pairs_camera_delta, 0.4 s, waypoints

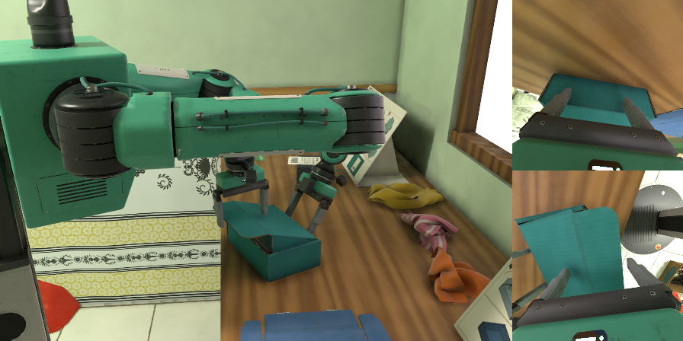R -33 112 1161, 4 92 39, -88 22 -42, 109. L 120 135 1272, -43 90 11, 47 32 -82, 99. Base. Camera 674, -1 -93 -38

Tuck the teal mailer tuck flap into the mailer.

R: position x=+8 y=+13 z=+10 rotation rx=+0.2 ry=+0.2 rz=-0.5 grip=-5 | L: position x=-4 y=+3 z=+1 rotation rx=+0.0 ry=+0.0 rz=-0.1 | base forward=+0 left=+0 turn_left=+0.0
